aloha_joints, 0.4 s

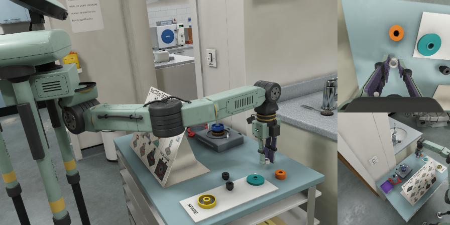R joints 49 94 -92 69 -85 90 -87, 837 -162 44, -1 1 -100, -96 -29 0, 21. Torso joints 607. Base. Camera 383 -971 547, 14 94 -32, 97 -19 -12
[0.861, 1.643, -1.609, 1.201, -1.482, 1.565, -1.525, 0.18, 0.607, 0.000, 0.000, 0.000]

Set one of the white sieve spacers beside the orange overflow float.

[0.865, 1.610, -1.631, 1.179, -1.508, 1.526, -1.551, 0.29, 0.607, 0.000, 0.000, 0.000]
